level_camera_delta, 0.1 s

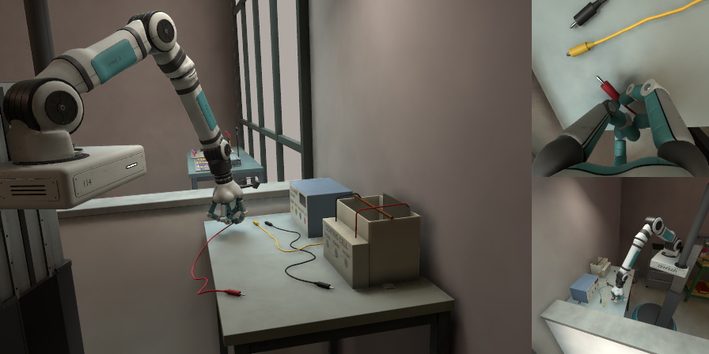R -126 431 1341, 15 98 9, -77 18 -61, 38, tips 0 28 100, 8 -2 134, 16 22 108, -16 22 108, -8 -2 134. Base. Camera 464, -1 20 98, 100 5 0

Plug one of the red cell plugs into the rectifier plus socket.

R543500470498517496501i493500495m500500500r500500500l507501496 B500500500
